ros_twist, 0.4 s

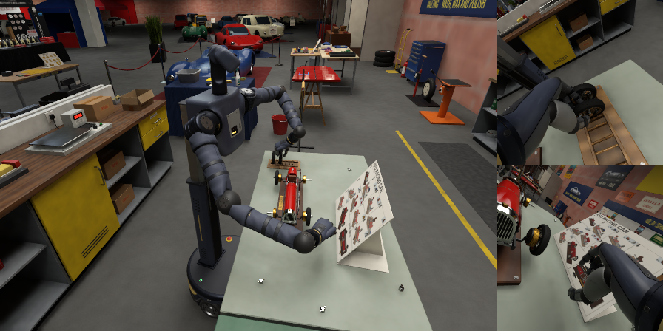R 618 -231 89, 15 50 -85, 27 81 53, 35, tips 15 13 124, 14 81 126, 6 43 74, -10 40 66, -22 39 59. L 233 393 78, -6 24 -97, 97 24 0, 14, tips 15 -26 125, 15 -67 126, 6 -43 74, -10 -40 66, -22 -39 60. Base. Camera 700 -1112 892, -37 79 -49, 91 41 -3

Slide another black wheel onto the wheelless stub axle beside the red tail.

right_twist: {linear: {x: 0.000, y: 0.000, z: 0.000}, angular: {x: 0.00, y: 0.00, z: 0.00}}
right_gripper: {position: 0.035}
right_thumb: {thumb_x: 0.000, thumb_y: 0.000, thumb_z: 0.000}
right_index: {index_x: 0.000, index_y: 0.000, index_z: 0.000}
right_middle: {middle_x: 0.000, middle_y: 0.000, middle_z: 0.000}
right_ring: {ring_x: 0.000, ring_y: 0.000, ring_z: 0.000}
right_little: {little_x: 0.000, little_y: 0.000, little_z: 0.000}
left_twist: {linear: {x: -0.002, y: 0.000, z: 0.002}, angular: {x: 0.00, y: 0.00, z: 0.00}}
left_gripper: {position: 0.002}
left_thumb: {thumb_x: -0.001, thumb_y: -0.023, thumb_z: 0.000}
left_index: {index_x: 0.003, index_y: 0.025, index_z: 0.000}
left_middle: {middle_x: 0.000, middle_y: 0.000, middle_z: 0.000}
left_ring: {ring_x: 0.000, ring_y: 0.000, ring_z: 0.000}
left_little: {little_x: 0.000, little_y: 0.000, little_z: 0.000}
cmd_vel: {linear: {x: 0.000, y: 0.000}, angular: {z: 0.000}}
